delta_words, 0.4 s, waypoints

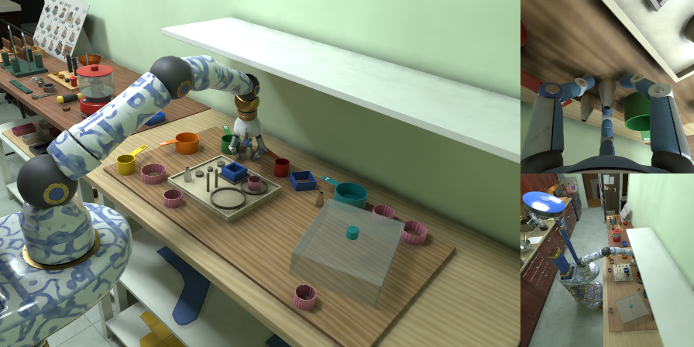R 5 693 1251, 6 98 20, -84 -6 54, 44, tips 0 -30 146, 26 15 147, -26 15 147. Base. Camera 1585, 3 52 85, 100 -6 0

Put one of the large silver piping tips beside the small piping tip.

R right 0 close 21t500510500i493496500m508496500 B500500500
